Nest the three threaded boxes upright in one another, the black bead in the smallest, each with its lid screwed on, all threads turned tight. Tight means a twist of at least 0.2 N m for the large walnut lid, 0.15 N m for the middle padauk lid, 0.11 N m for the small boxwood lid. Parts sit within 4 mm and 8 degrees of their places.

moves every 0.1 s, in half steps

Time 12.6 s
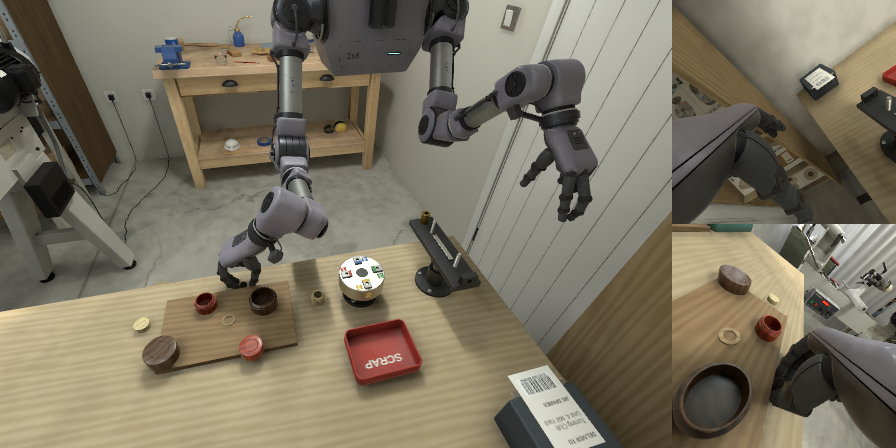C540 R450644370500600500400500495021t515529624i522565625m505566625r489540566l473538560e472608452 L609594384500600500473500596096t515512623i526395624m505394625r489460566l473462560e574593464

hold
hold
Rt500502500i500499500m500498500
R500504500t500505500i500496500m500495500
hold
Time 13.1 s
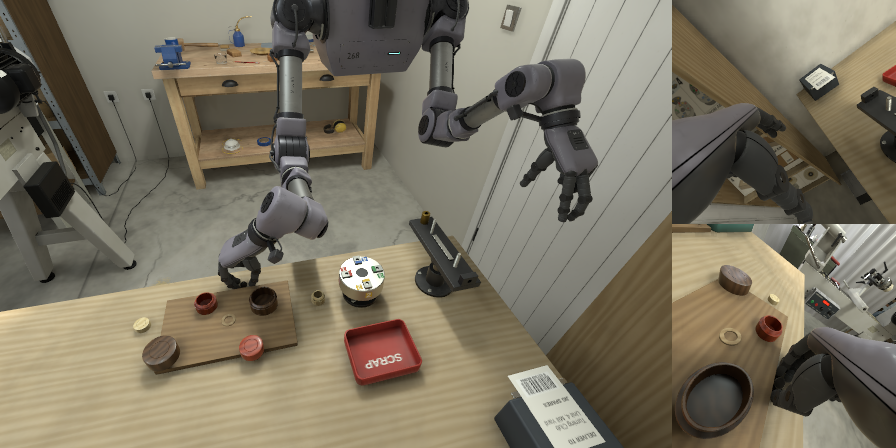C540 R451644369500600500400500495018t514530625i522563625m505562625r489540566l473538560e472608452 L609594384500600500473500596096t515512623i526395624m505394625r489460566l473462560e574593464

Rt501506500i500496500m500495500
Rt501507500i500496500m500495500
R498504502t501507499i500496500m500495500
Rt501505499i500499500m500499500
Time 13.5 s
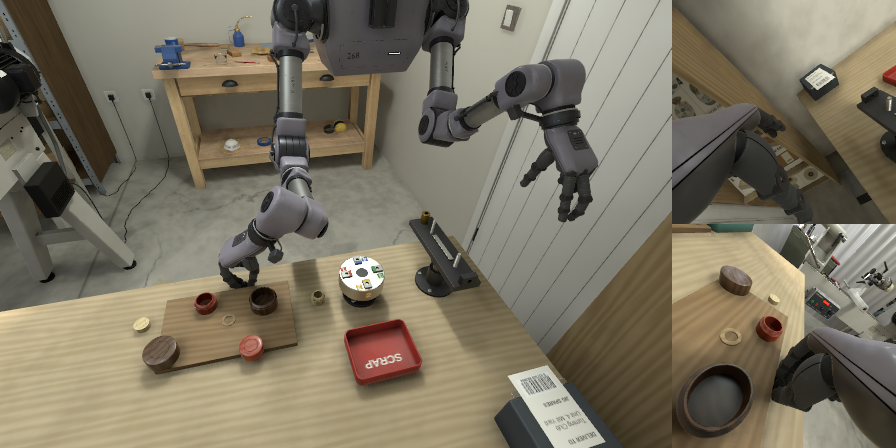C540 R451644369501600500400501495011t514532625i522559625m505558626r489540566l473538560e472608452 L609594384500600500473500596096t515512623i526395624m505394625r489460566l473462560e574593464

Rt501509497i500498499m500498498r500500499l500500499
Rt502512496i500496498m500496497r500500497l500500497
Rt502514496i500494498m500495497
R500498502t501512496m500495498r500500497
